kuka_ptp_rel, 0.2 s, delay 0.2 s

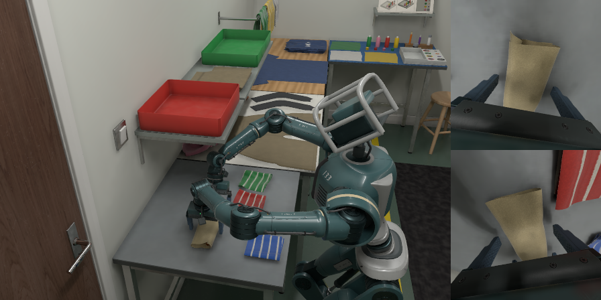R joints 101 18 -117 72 -56 57 132, 548 -33 32, -1 34 -94, -100 -1 0, 108. L joints 96 21 -107 74 -75 72 140, 547 81 29, 0 -13 -99, 100 1 0, 108. Torso joints 295. Base. Camera 157 1239 1095, 22 -83 -51, -97 -24 -3

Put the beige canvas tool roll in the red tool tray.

R: PTP_REL {A1 -0.23, A2 -0.13, A3 -0.01, A4 -0.26, A5 -0.03, A6 -0.07, A7 -0.12}
L: PTP_REL {A1 -0.19, A2 -0.06, A3 -0.06, A4 -0.09, A5 -0.09, A6 -0.15, A7 -0.04}
